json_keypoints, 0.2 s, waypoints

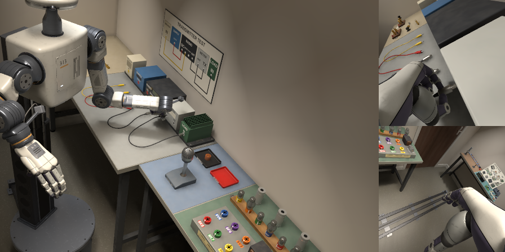R 423 -479 436, 0 0 -100, 100 0 0, 96, tips 15 -12 123, 21 106 124, 4 106 125, -13 107 122, -28 104 102. L 323 532 40, 7 22 -97, 83 -55 -7, 2, tips 18 -34 106, 18 -56 110, 7 -46 62, -11 -43 55, -23 -42 50. Base. Camera 1001 -1082 1270, -24 78 -58, 90 41 17
{"right": {"points": [423.0, -479.2, 555.8, 364.9, -479.2, 435.8, 480.9, -479.2, 435.8], "thumb": [14.9, -12.0, 123.1], "index": [21.1, 105.6, 124.2], "middle": [3.9, 106.3, 125.3], "ring": [-12.5, 106.7, 121.6], "little": [-28.1, 104.4, 102.2]}, "left": {"points": [314.6, 505.1, 157.0, 332.2, 525.9, 39.6, 313.7, 538.2, 41.1], "thumb": [17.9, -33.7, 105.9], "index": [18.2, -56.4, 109.8], "middle": [6.6, -45.5, 62.0], "ring": [-10.6, -43.4, 55.4], "little": [-22.6, -41.6, 50.3]}, "base": [0.0, 0.0, 0.000]}

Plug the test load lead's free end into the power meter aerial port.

{"right": {"points": [422.9, -479.2, 555.7, 364.9, -479.2, 435.7, 480.9, -479.2, 435.7]}, "left": {"points": [320.9, 514.0, 156.9, 337.8, 535.4, 39.6, 321.3, 546.6, 40.9], "thumb": [18.2, -43.3, 100.2], "index": [23.2, -36.5, 96.2], "middle": [6.7, -45.5, 62.1], "ring": [-10.8, -43.6, 55.4], "little": [-21.5, -41.6, 49.9]}, "base": [0.3, -0.2, 0.001]}
